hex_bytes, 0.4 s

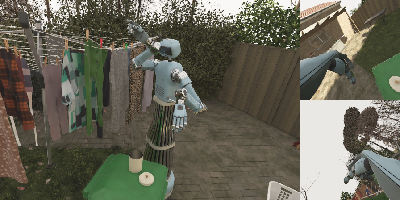R -131 8 1273, -53 -25 -81, -62 -54 57, 13, tips 17 63 127, 16 115 127, 7 69 82, -9 63 72, -20 61 63. L 219 608 976, 0 100 0, 13 0 99, 39, tips 16 -62 127, 25 -117 127, 7 -117 128, -11 -118 123, -27 -121 106. Camera 1942, 3 40 92, 100 -8 0

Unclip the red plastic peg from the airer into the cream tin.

6D1A4E8178274FC973E47800800800800800800800800800800800800800800800800800800800800800A36800800800800800800800800800800800800800800800
